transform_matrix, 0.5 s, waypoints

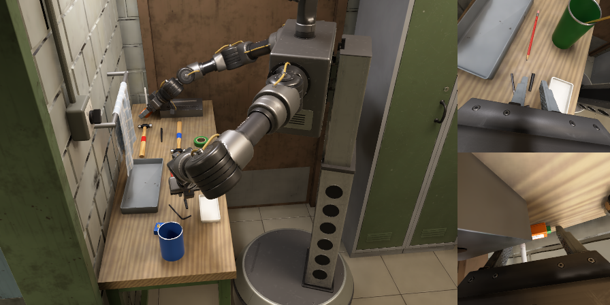R 782 -254 21, 73 -3 -68, 5 100 0, 87. L 373 320 68, 29 -49 -82, -87 -50 -1, 25. Base. Camera -58 1333 971, 22 -80 -56, -97 -26 -1
right matrix: -0.682 0.046 0.730 0.782 0.033 0.999 -0.032 -0.254 -0.731 0.002 -0.682 0.021; gripper: 0.087
left matrix: 0.405 -0.868 0.287 0.373 -0.714 -0.497 -0.494 0.320 0.572 -0.005 -0.821 0.068; gripper: 0.025
base: 0.000 0.000 0.000

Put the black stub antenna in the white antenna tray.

right matrix: -0.681 0.035 0.732 0.758 0.024 0.999 -0.025 -0.254 -0.732 0.001 -0.681 0.066
left matrix: 0.399 -0.872 0.283 0.377 -0.717 -0.489 -0.496 0.309 0.571 -0.005 -0.821 0.025
base: 0.000 0.000 -0.001
